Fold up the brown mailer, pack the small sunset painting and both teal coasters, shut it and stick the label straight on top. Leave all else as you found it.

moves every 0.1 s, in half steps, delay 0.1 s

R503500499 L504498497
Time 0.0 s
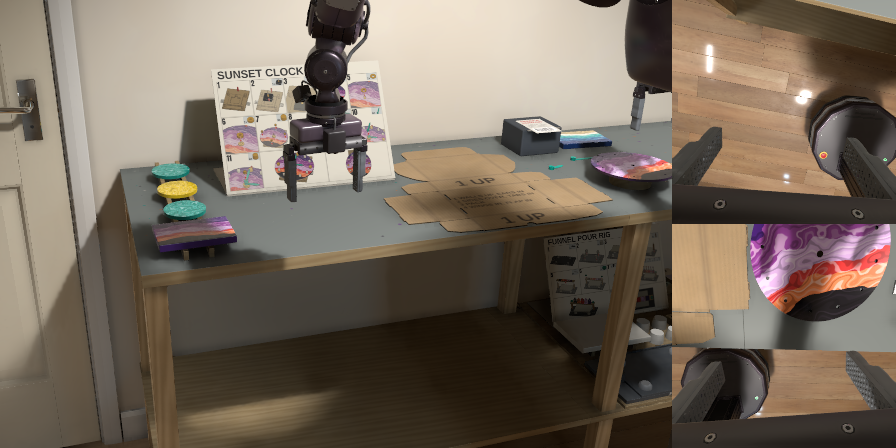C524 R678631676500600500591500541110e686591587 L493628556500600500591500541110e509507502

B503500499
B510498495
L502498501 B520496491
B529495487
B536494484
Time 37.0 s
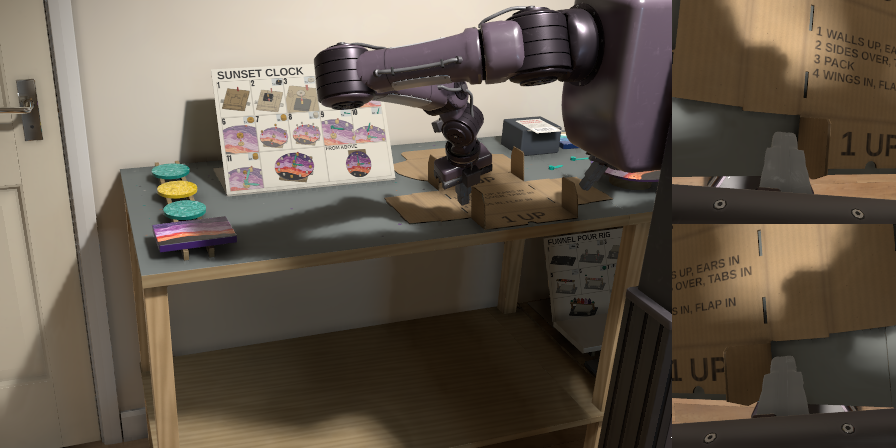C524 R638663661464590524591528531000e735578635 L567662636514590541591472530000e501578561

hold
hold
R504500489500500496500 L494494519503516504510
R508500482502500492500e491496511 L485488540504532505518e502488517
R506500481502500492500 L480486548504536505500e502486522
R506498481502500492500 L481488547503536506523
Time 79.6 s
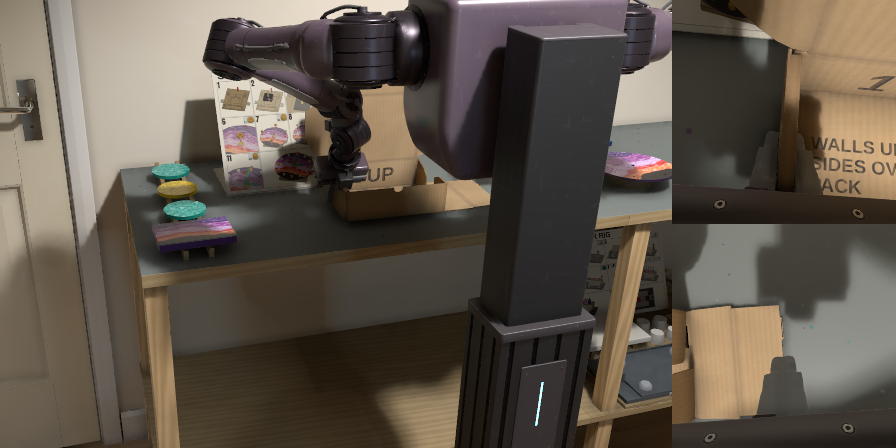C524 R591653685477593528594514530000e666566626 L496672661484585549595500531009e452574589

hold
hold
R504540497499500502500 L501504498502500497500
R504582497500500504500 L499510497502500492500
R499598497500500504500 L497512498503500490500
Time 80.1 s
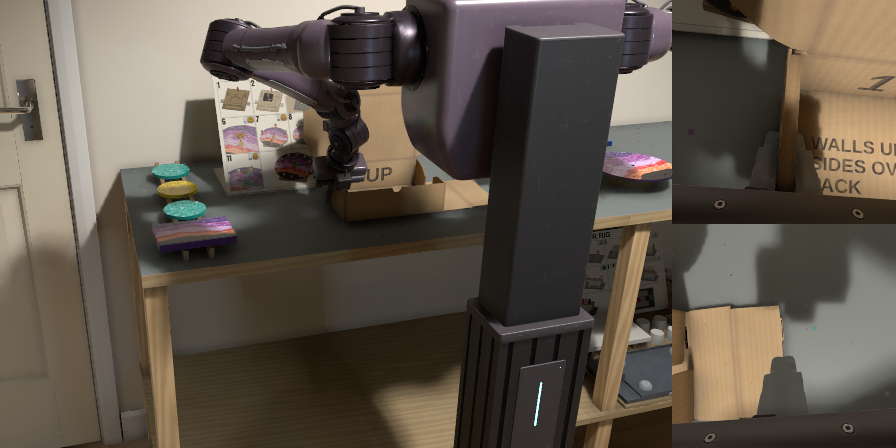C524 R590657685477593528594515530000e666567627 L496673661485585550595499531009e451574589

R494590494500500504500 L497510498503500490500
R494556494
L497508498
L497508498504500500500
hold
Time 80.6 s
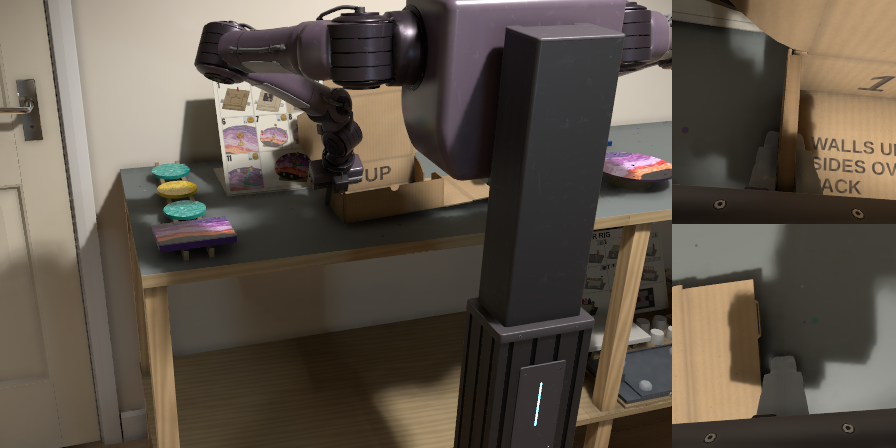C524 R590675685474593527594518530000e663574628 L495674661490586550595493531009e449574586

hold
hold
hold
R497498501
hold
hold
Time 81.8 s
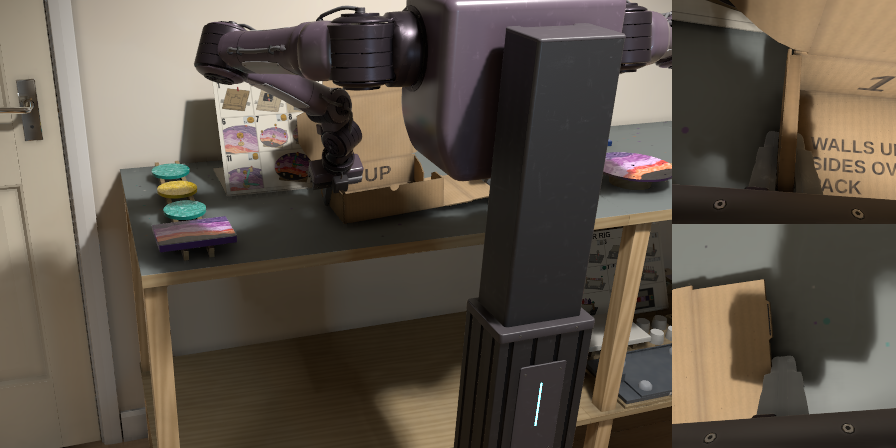C524 R587674684472592526593520530000e662574629 L495674661490586550595493531009e449575586

R483460493497500514500 L499508497503502506500
R480458491497500510500 L499508497502500508500
R477454492497500510500 L499510497502500508500
R471452491498500512500 L499510497502500505500
R466452490498500512540
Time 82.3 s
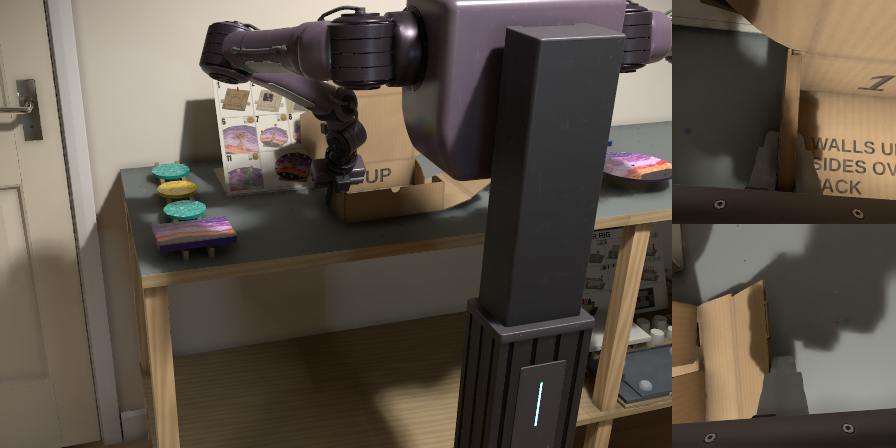C524 R583663683461589523590532529000e666571626 L495674661486586549595498531009e451575588

R460454489497500510540 L499510497503500504500
R456456489497500510540
R454462488498500508540
R457468492500500504540e483488518
R456476493498500503528e479492520
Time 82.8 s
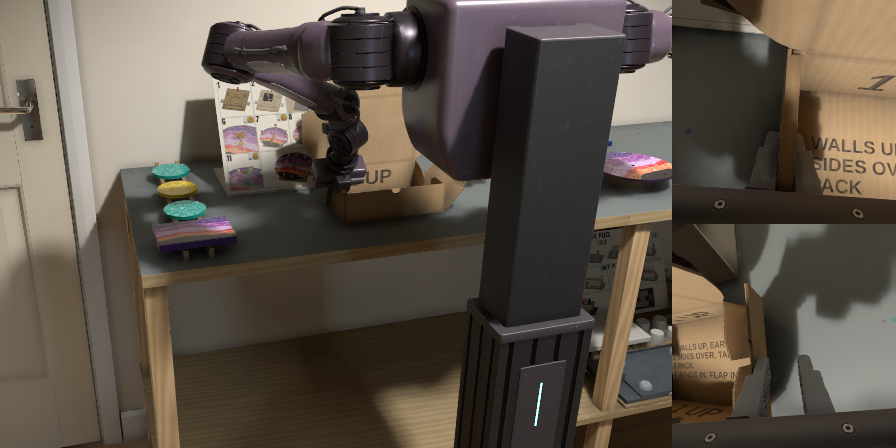C524 R572651680452586520587542528032e666570627 L495674661485586548595500531009e452575589

R457486494498500503500
R461498492499500506500
R458506493498500508500
R455514491497500510500
R451520489497500510500
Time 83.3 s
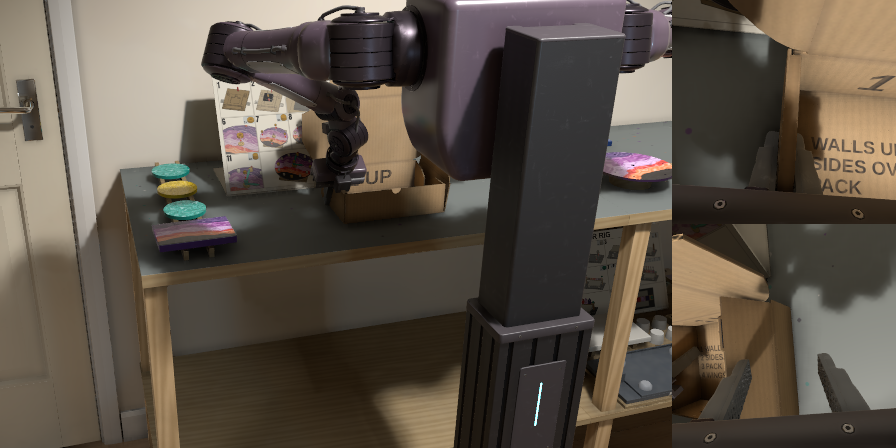C524 R561649678448583519584546527060e661570631 L495674661484586548595500531009e452575589

R455528486499500506500
R458534485 L499510497
R463536488501500494500e461512524
R469532490504500484500e451506530
R477524492508500474500e443502532
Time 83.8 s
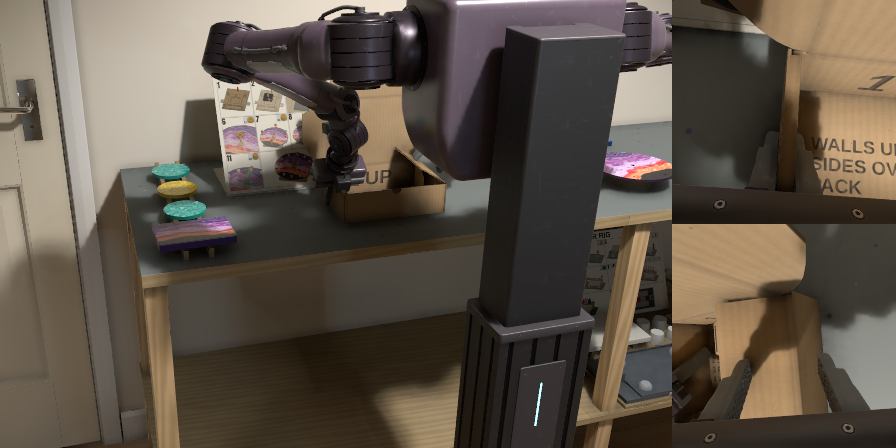C524 R549657675445582518583550527060e653575636 L495674661484586548595500531009e452575589

R486520492509500468500e435492534
R493518496511500465500e431492532
R501520498512500463500e429496529
R504522500511500465500e429498524
R508526502512500470492e433500517
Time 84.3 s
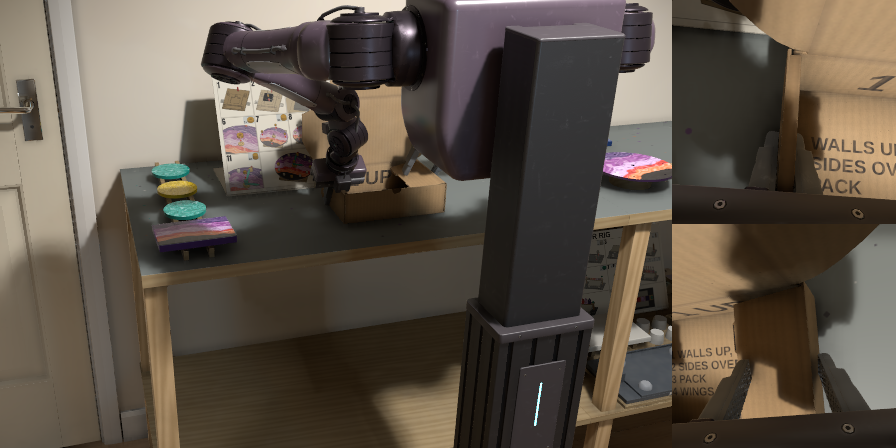C524 R546662674470592526593522530060e636574644 L495674661485586548595500531009e452575589

R511526509517500478500
R515528513524502486460
R514528520525502496460
R514522520522500501460
R513512519517500503466
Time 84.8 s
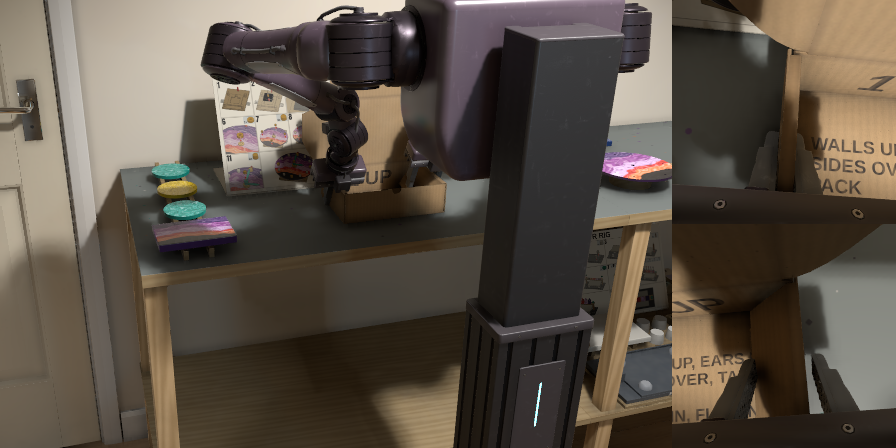C524 R548670676485590542595501531042e627576646 L495674661485586548595500531009e452575589

R508506511512502502500
R506504510
R507502508
R505502507
hold
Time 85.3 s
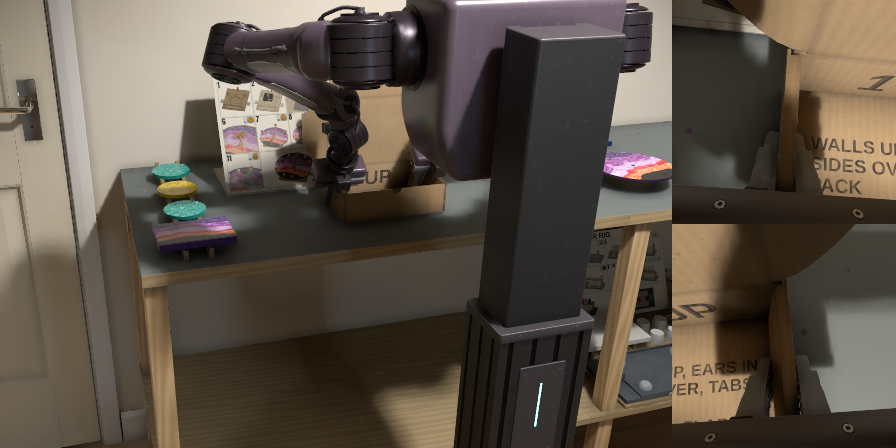C524 R549670678482585549595502531018e630577645 L495674661484586548595500532009e452575589

hold
hold
R496504503501500498497
hold
R496504503500502500500
hold
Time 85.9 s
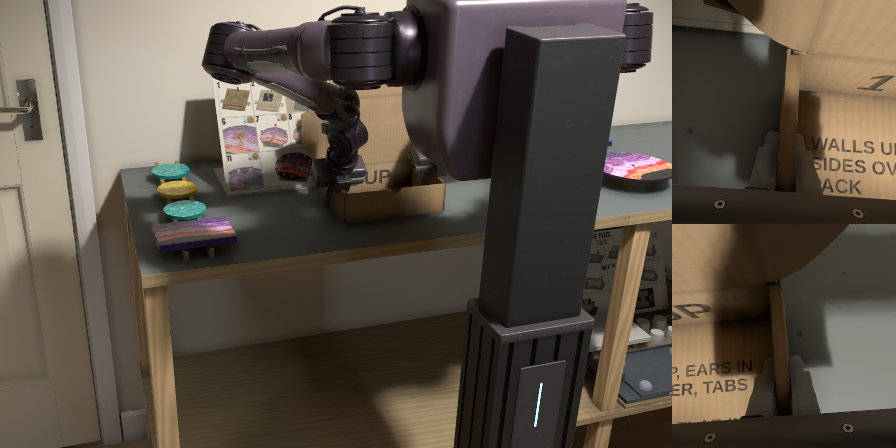C524 R550670679483585550595500531010e630576645 L495674661484586548595500532009e452575589

hold
R496512503
R496522503
R497532501
R497538501e486512501
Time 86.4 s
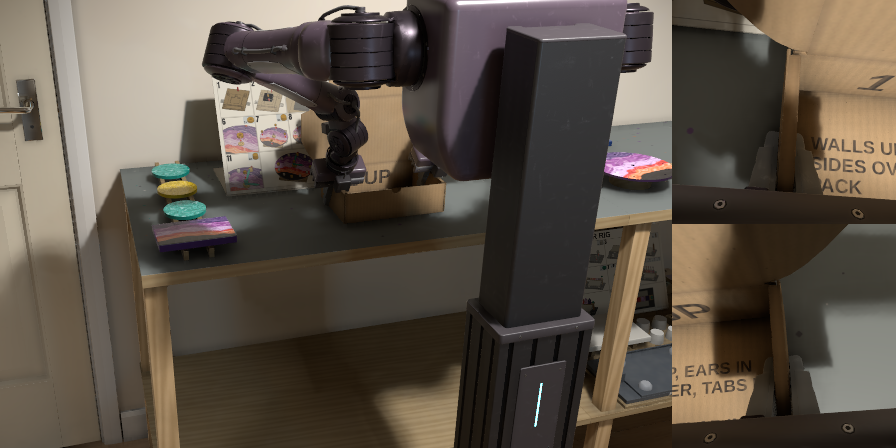C524 R550670679484585550595500531010e630577645 L495674661484586548595500532009e452575589

R497544501498502499505
R498542499
R498534499
hold
R498532499
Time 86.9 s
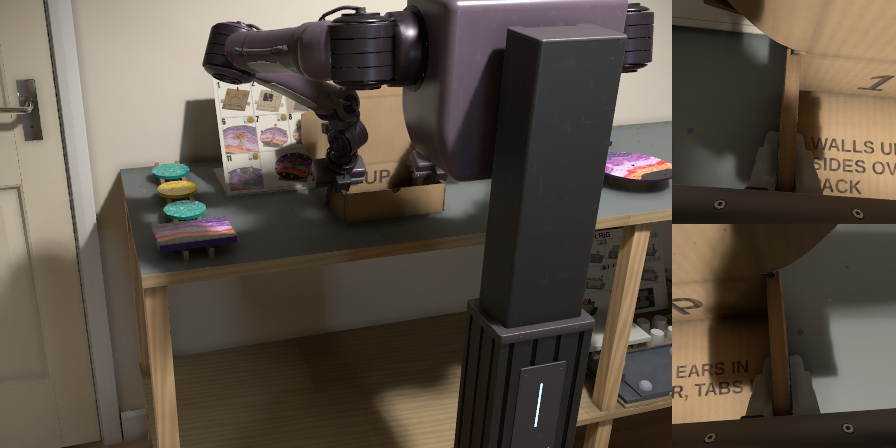C524 R550674679484585550595499531010e628578645 L495674661484586548595500532009e452575589

hold
hold
hold
R498516499502502501510 L501506498503504502510
R498504499502502501527 L500502500505504503527
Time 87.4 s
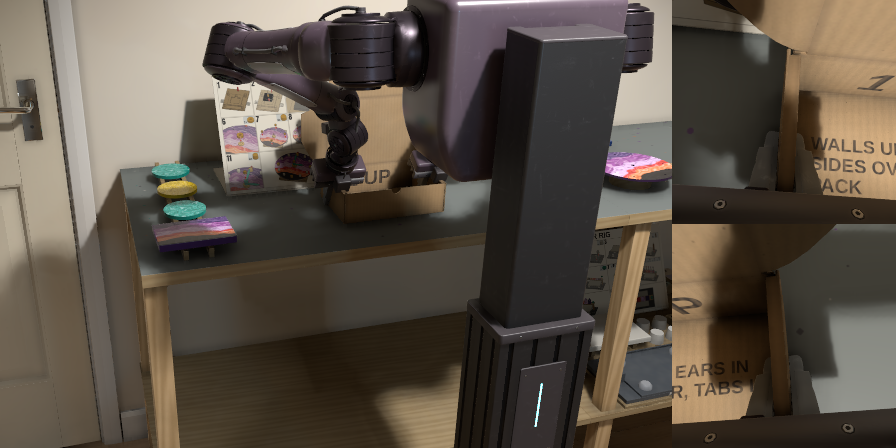C524 R550674679484585549595500531009e628578645 L495674661484586548595500532009e452575589

R497500501 L500500500
hold
hold
R499498497502502501500 L499498497500502500504
R499466493494500499500e498482503 L500462491492500498500e497476501
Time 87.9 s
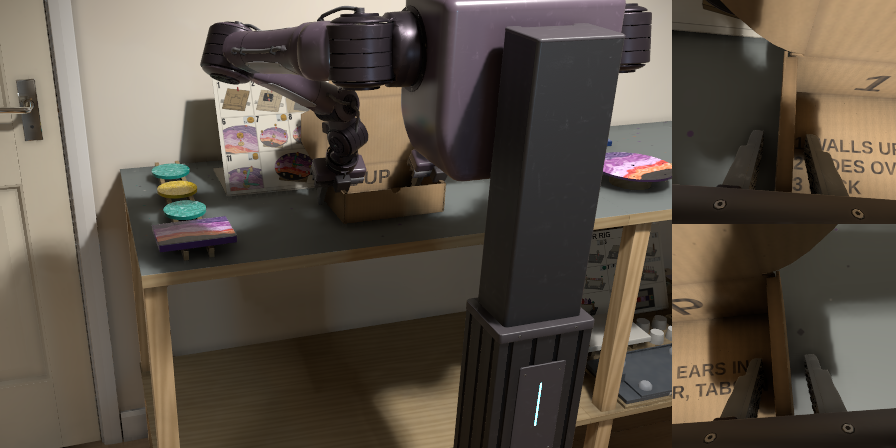C524 R549674679484586549595500531036e628578645 L495673662484585550595500530036e452575589

R502430488486500497503e502464505 L503420486484500496505e493456501
R505410487482500495500e502456505 L501400478480504495500e488446498
R511412485483496493500e502456505 L493404471478508494506e486448485
R515418490484488491500 L477430464480518498500
R518428496486480488500 L457460458483528502506
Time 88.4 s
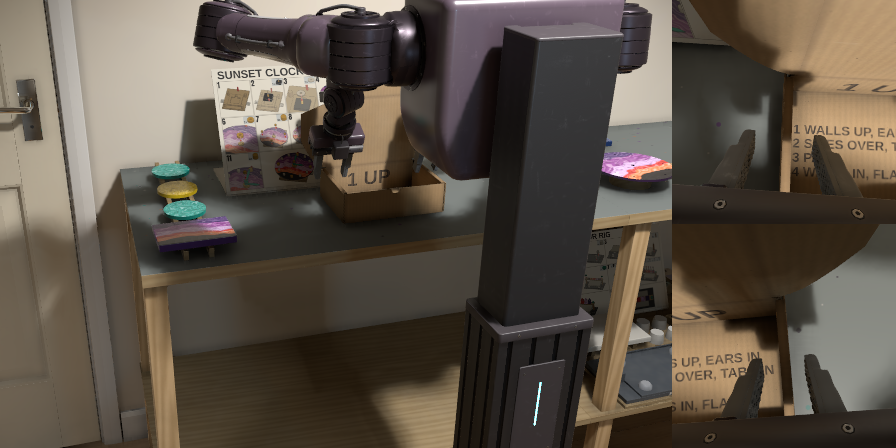C524 R550657677487591538595500532036e630569646 L495654658489592537596500527051e448564587

R521442500490474490500 L448484457486532504500
R522454501493472492500 L447500456489534503506
R526464503496470491500 L448508454491536504500
R525468505496470491500 L447506456493536505506e474494449
R525472505496470491500 L447506456493536505500e480490454
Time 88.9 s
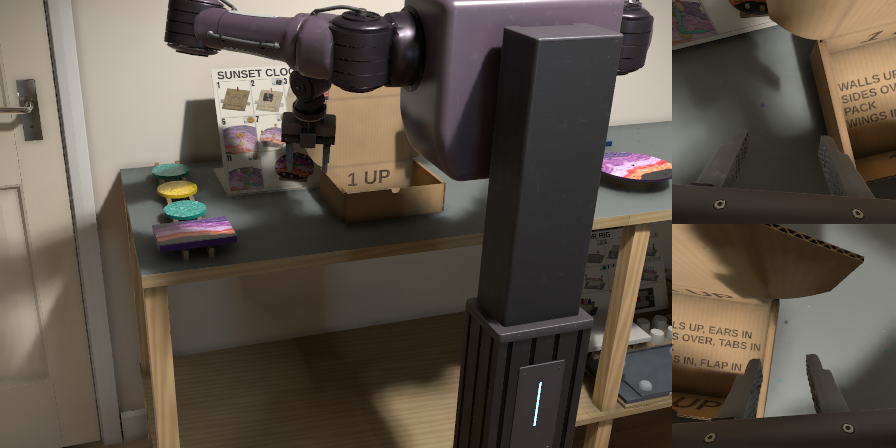C524 R556642677488595527584495555039e635560645 L481650646497596528600504496063e439560572

R525474505498470492500 L446506458491534504506
R524474507498470492500e507474495 L446508458491534504500
R524474507498470492500e506460494 L447508456493534505506
R525474505498470492500e506468494 L447506456493536505500
R526474503498470492500e504470493 L447506456491536504505
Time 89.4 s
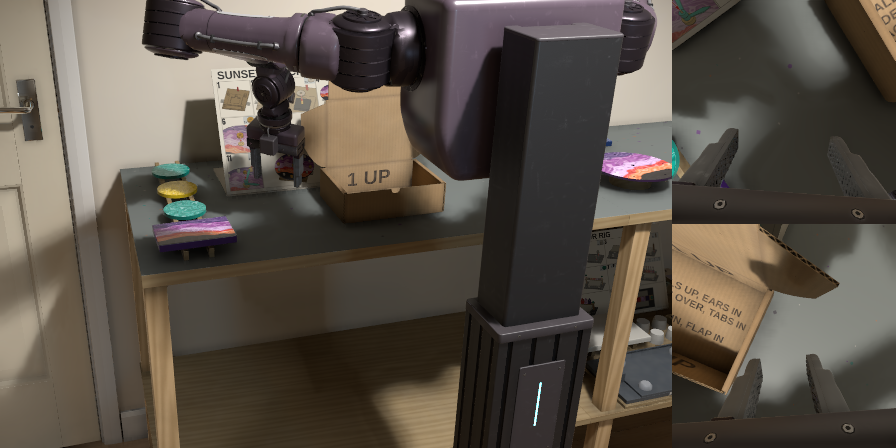C524 R563634679489597521564491577039e639553643 L466652634501598521593507463081e434559558

R527474506498472492500e502464492 L446506458493534505500
R526474508498470492500e498462492 L446506458493534505506
R525472505498470492500e499460490 L447506456493536505500
R525472505498470492500e496462491 L445508455491536504506
R527474506498470492500e498472492 L446506458491534504500
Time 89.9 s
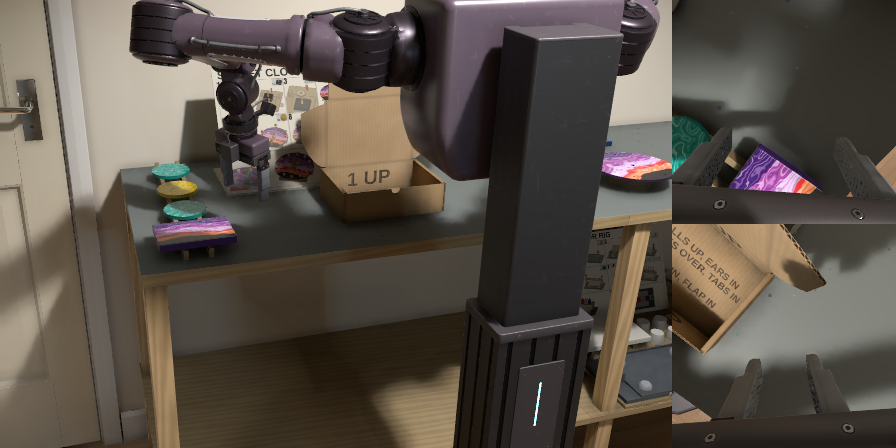C524 R569627681491598516538488592039e641543640 L450654623503599512574506433092e432559546

R527474506498472492500 L446506458493534505506
R527474506498472492500 L447504456493536505500
R527474506498470492500e492476493 L447504456493536505506
R527474506498470492500e490474494 L446506458493534505500
R525474505498472492500e491480495 L449506460493532505500
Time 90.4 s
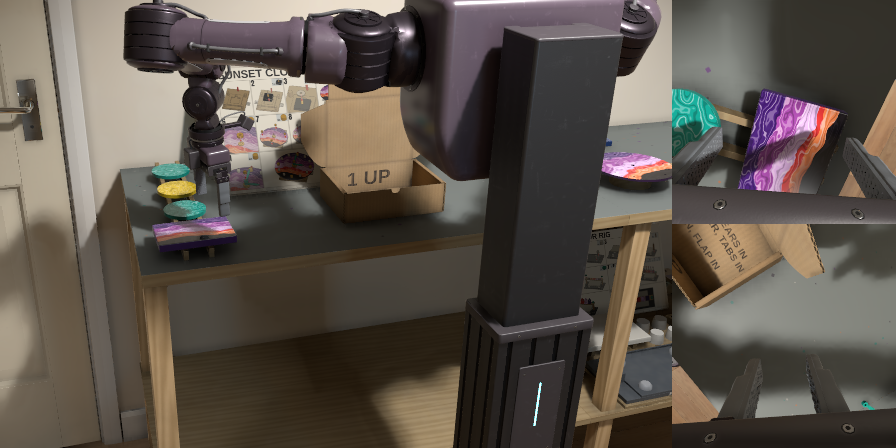C524 R576620683495599512509489599039e642536637 L435656611502600504548502412110e431560539

R515484502498482495500 L471502474495520504500
R507494499 L492500491
hold
L503498499500500500500
hold
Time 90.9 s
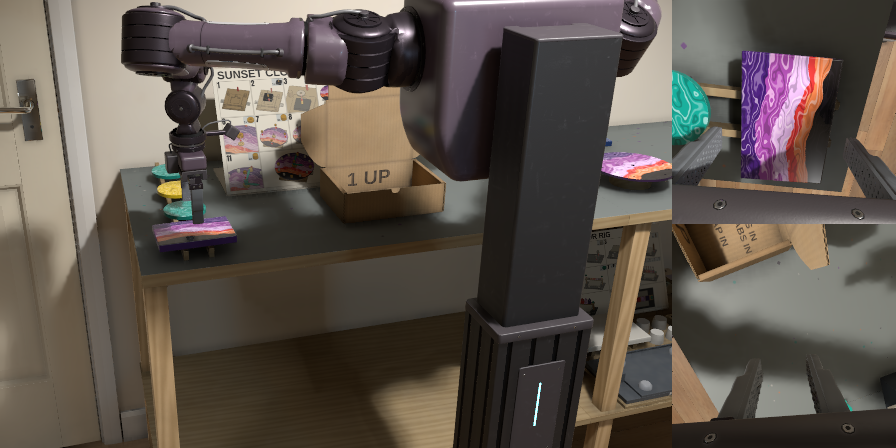C524 R579616684498599510495490599039e641533636 L427657605500600500534500406110e431560537

hold
hold
R503500499
L505498498
hold
hold
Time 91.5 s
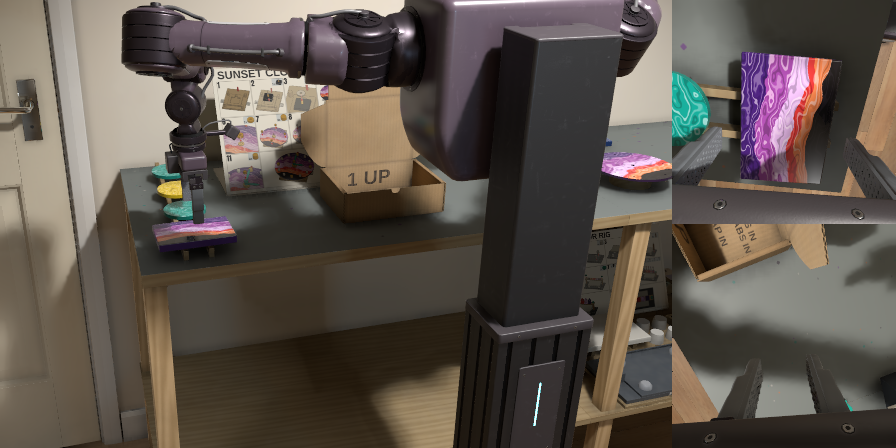C524 R579616684498599510495490599039e641533636 L428657605500600500534500406110e431560537

hold
L502540497
L502578497500502500500
L502568497
L501534498
L503510499
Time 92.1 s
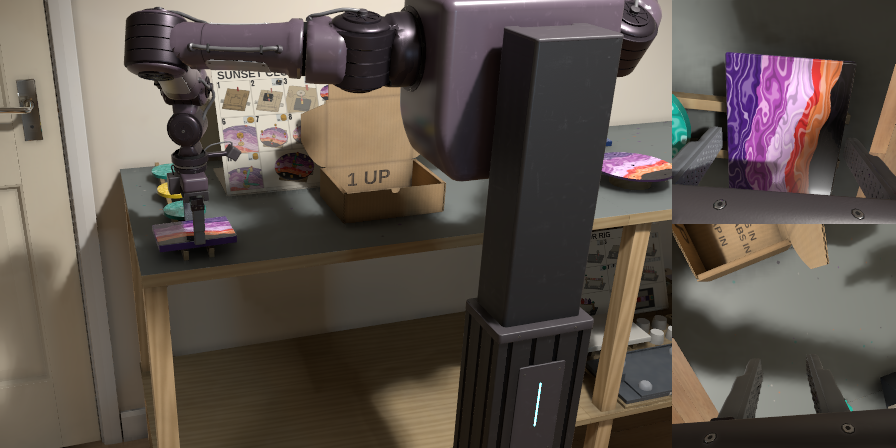C524 R579616684498599510495490599039e641533636 L428669605501600500533499406110e431562541

L504500497
hold
L501498498500500500489
hold
hold
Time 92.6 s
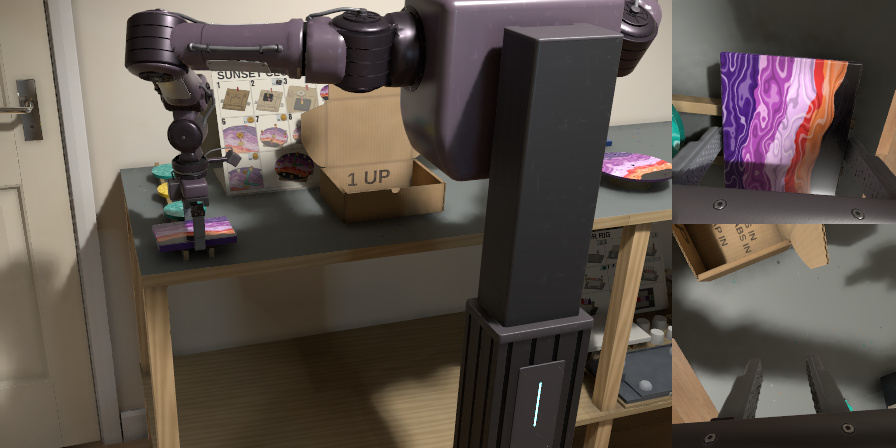C524 R579616684497599510495490599039e641533636 L428671605501600500533500406110e431563541

hold
hold
hold
L504498497500500500496
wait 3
L503450499
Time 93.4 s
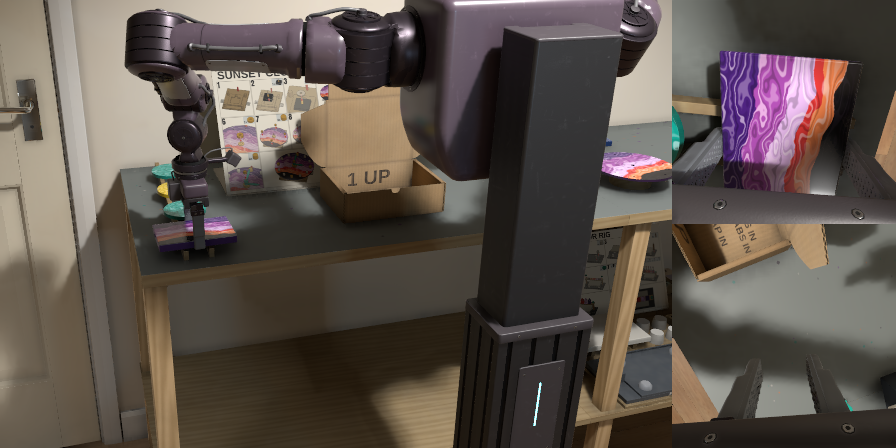C524 R579616684498599510495490599039e641533636 L428671605501600500533500405101e431563541

L505406503
L524400514
L546418528
L568450547
L581480559
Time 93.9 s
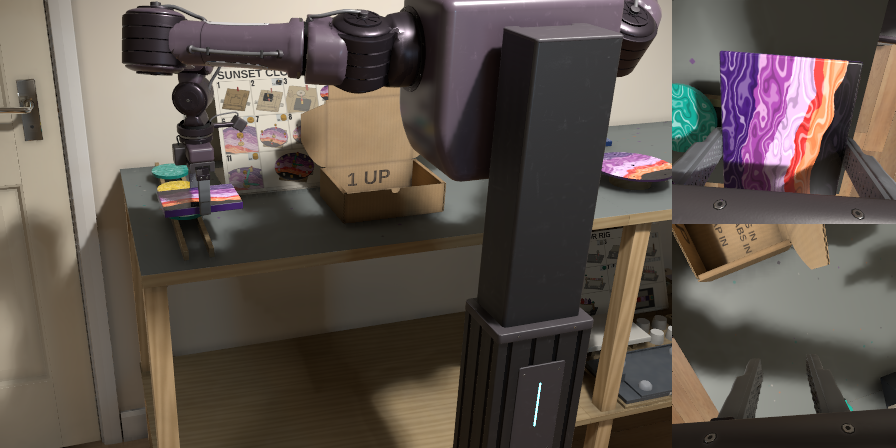C524 R579616684498599510495490599039e641533636 L432652608501600500533500406101e431560538

L588496563
L589500562
L588500559502502501500
L587498561
L587498561e536492591
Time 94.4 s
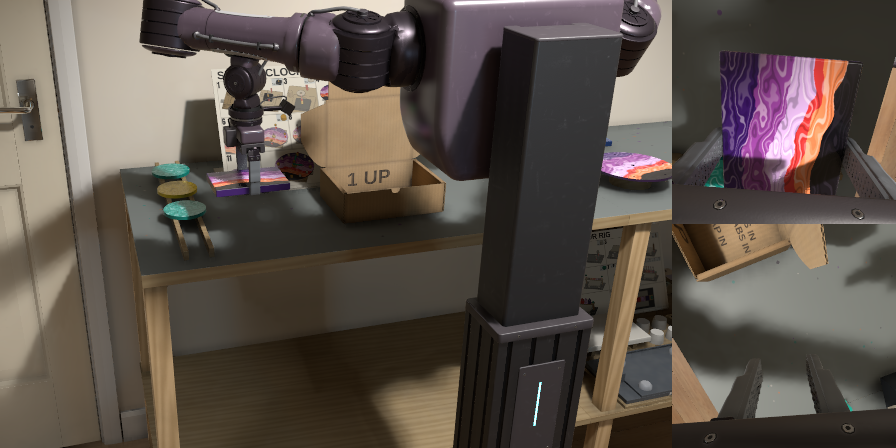C524 R579616684498599510495490599039e641533636 L458650628500600500532500405101e436558564

L589498562e545478592
L587498561e551484588
L588500559e558496585
L592502552e558502576
L594506546
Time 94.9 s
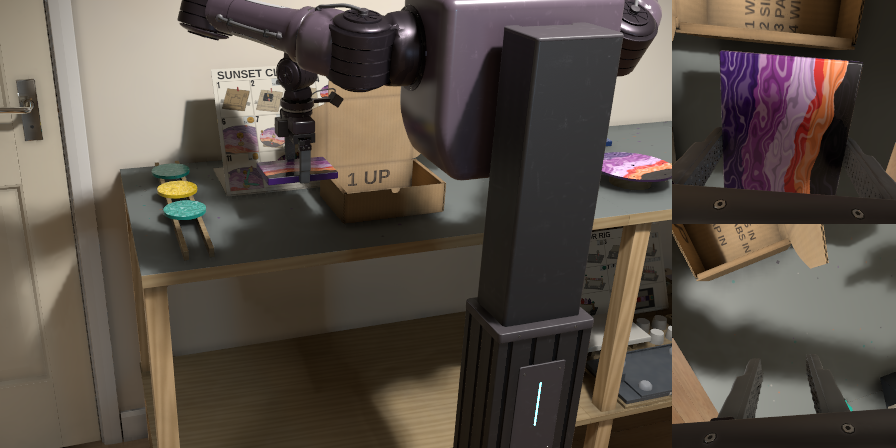C524 R579616684498599510495490599039e641533636 L480650644500600500532500405101e446554583

L596508542
L598508539
L598510537
L598510537e584504554
L597510536e598492550
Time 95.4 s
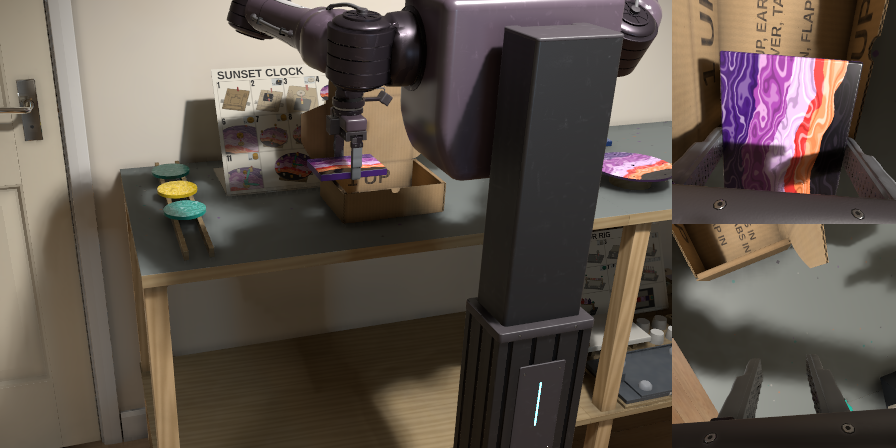C524 R579616684497599510495490599039e641533636 L507653656500600500532500405101e465558601

L591508535
L554504519
L514500503
L496498495
hold
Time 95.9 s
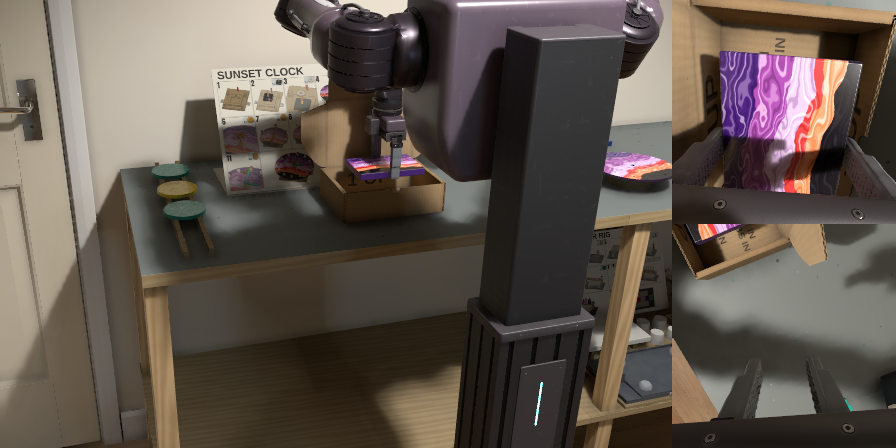C524 R580616685497599510495490599039e641534636 L526655664500600500532500405101e482558610

hold
hold
L499498497
L497500498
hold
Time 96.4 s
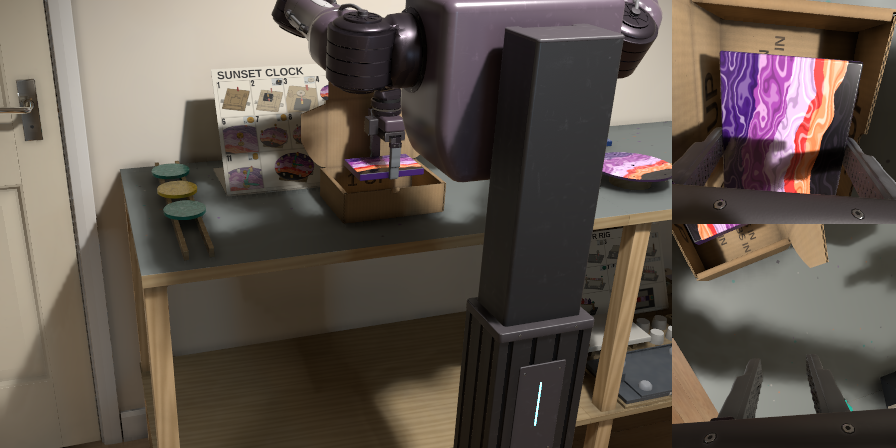C524 R580616685497599510495490599039e641534636 L525655664500600500532500405101e482558609

L496498495
hold
hold
L499532497
L499566497
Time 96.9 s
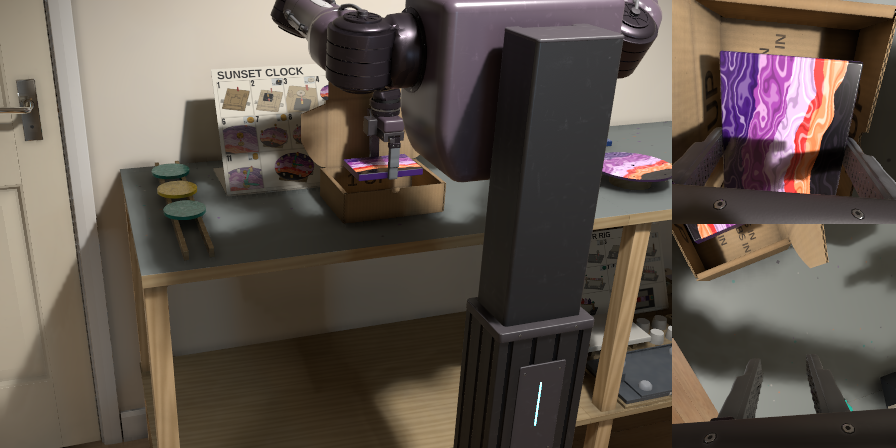C524 R579616684497599510495490599039e641534636 L525655664500600500532500405101e481558609

L499578497
L501572498
L499552497
L497528496500500500510
L497510496500500500507
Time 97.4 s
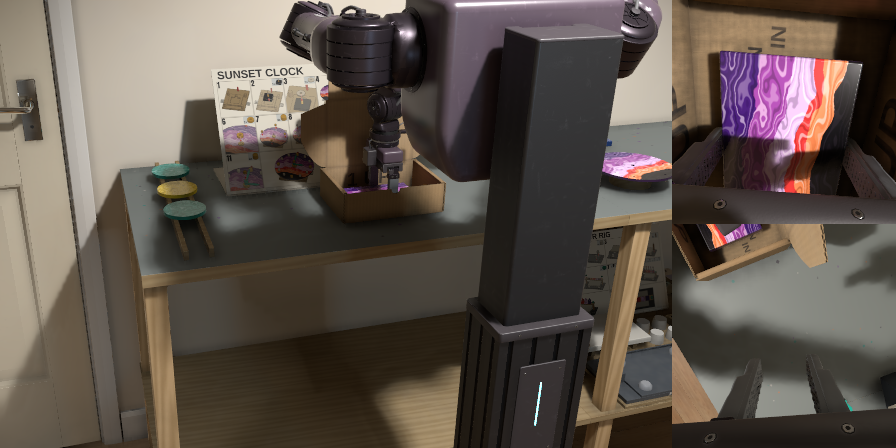C524 R579617685497599510495490599039e641534636 L525674664500600500532500405101e485569611

L500502496
hold
hold
hold
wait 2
L497454496e494472499
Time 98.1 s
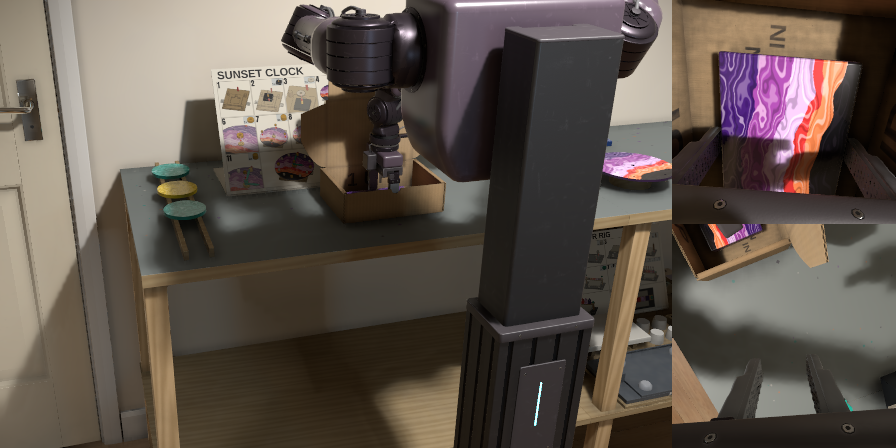C524 R579616684497599510495490599039e641534636 L525675664500600500532500405108e486570611

L497412496e486444497
L493396496501498498500
L484404488501494498500
L454426479504486497500
L428454469506478497500
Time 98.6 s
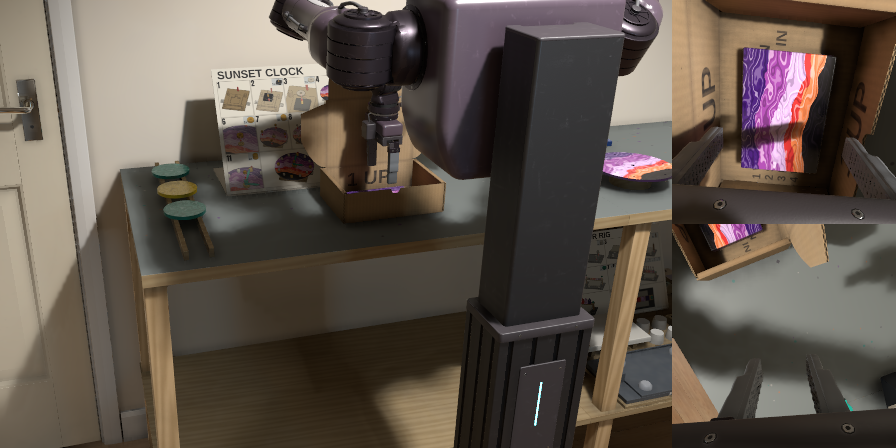C524 R580617684497599510495490599039e641533636 L523655663500600501534501406108e479558609

L411478462506472497500
L408492460507470495500e417498444
L408500460507470495500e422500438
L408500460509472496500e428504432
L408500460509470496500e432506425
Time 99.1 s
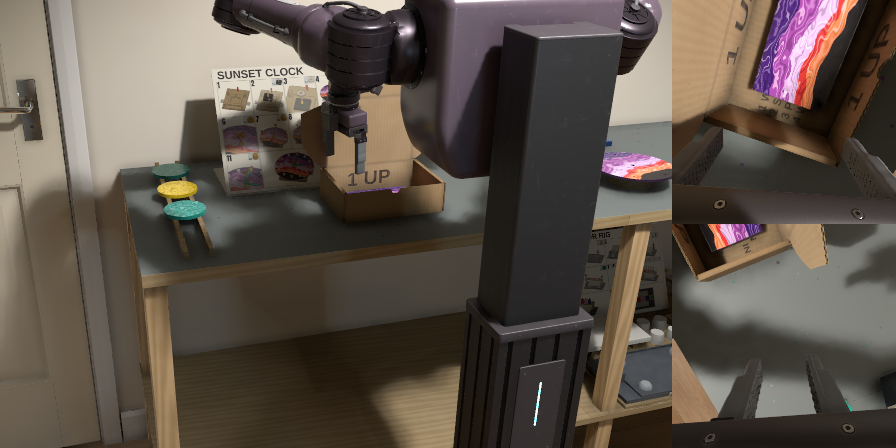C524 R579616684497599510495490599039e641533636 L500649654503600508557505418108e455555593

L409498462509470496500
L408500464507470495500
L408504467507468495500
L414508470510466494500
L419508473510466494500
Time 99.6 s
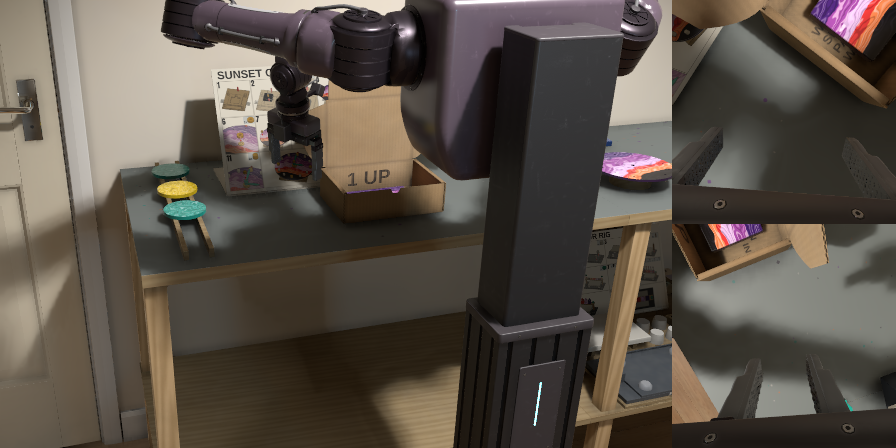C524 R579616684497599510495490599039e641533636 L474649644503598518579508439108e438557570

L420508475510468494500e478508433
L421508476510468494500
L421510476510466494500
L421510476512466495500
L421508476512468495500
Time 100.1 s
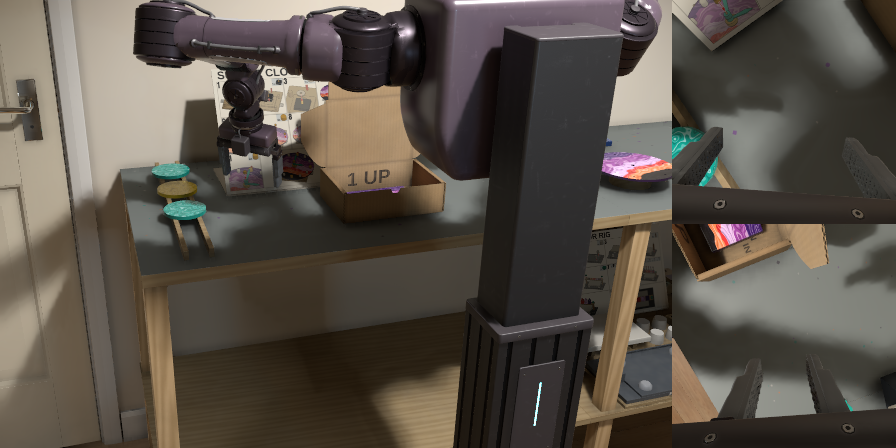C524 R579616684497599510495490599039e641533636 L452652637502596528595507468108e432561549

L421508476511468492500
L421510476511466492500
L421510476510466494500
L421508476510468494500
L429506479510470494500
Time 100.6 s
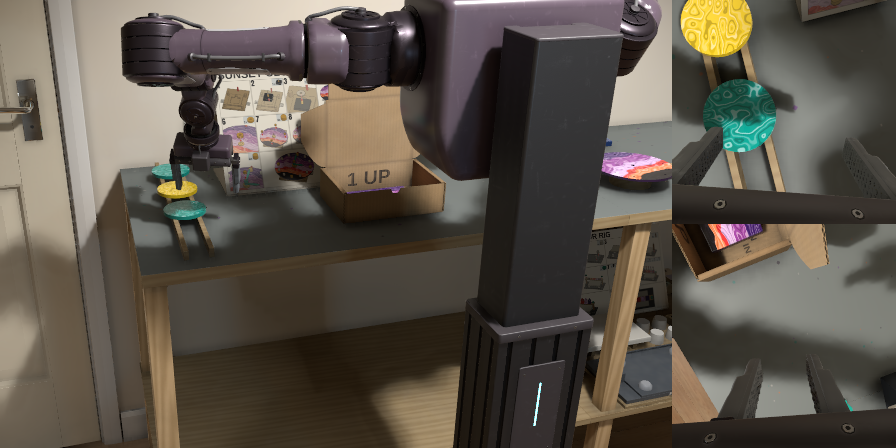C524 R579616684498599510495490599039e641533636 L429655630497592538600503501108e431564534

L458504485506480497500
L488500493
hold
hold
hold
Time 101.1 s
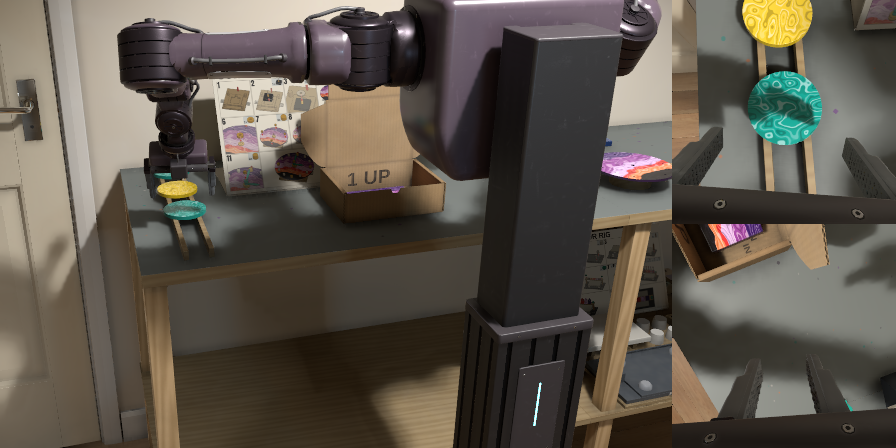C524 R579616684498599510495490599039e641533636 L418657627494591542599499515108e432565529

hold
L504498500
hold
L505496498
hold
hold
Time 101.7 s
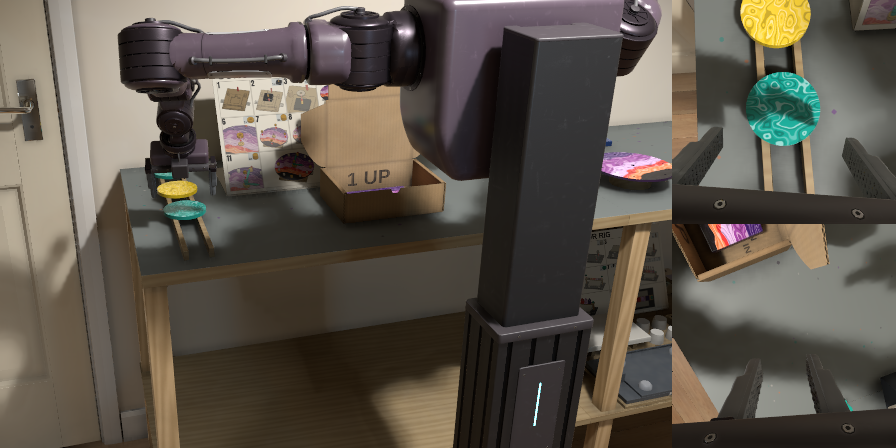C524 R579616684498599510495490599039e641533636 L419657628494591542599500515108e432565529

L503498499
L501510507
L496532523
L495546534e495500562
L495548538e500504564
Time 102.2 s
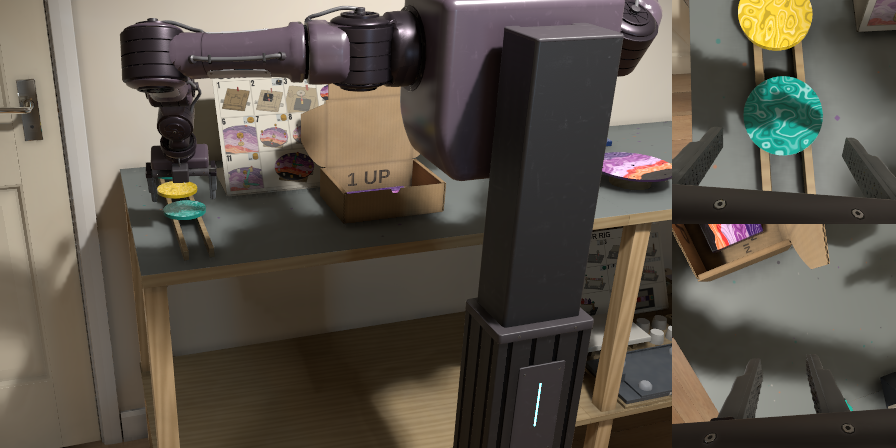C524 R579616684498599510495490599039e641533636 L418662631494591542599499515108e431565533

L495538534
L500530521
L500514512
L503504504
hold
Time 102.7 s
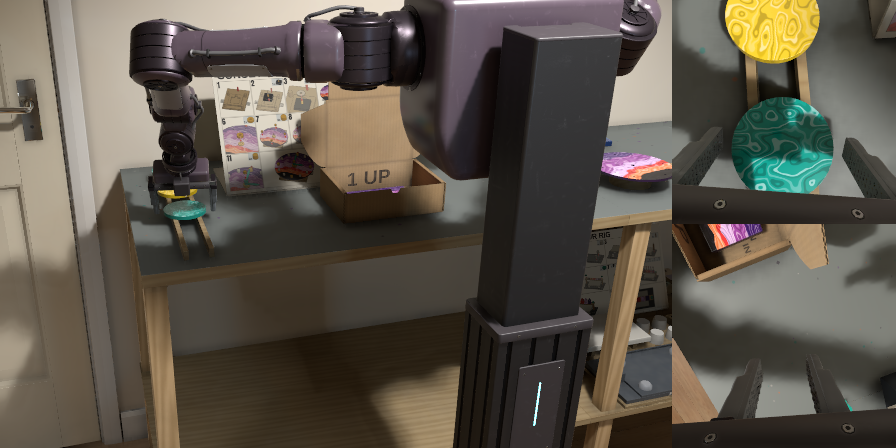C524 R579616684498599510495490599039e641533636 L417670638494591542599500515108e431567545

hold
L501498498500500500477
hold
hold
hold
hold
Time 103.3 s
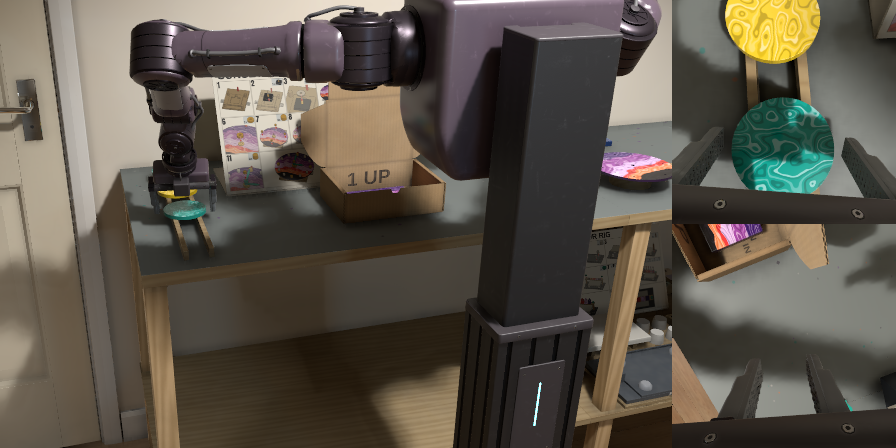C524 R579616684498599510495490599039e641533636 L417671638494591542599499515100e431567545

hold
hold
L503496499501500503495
hold
L503498499500500500500
hold
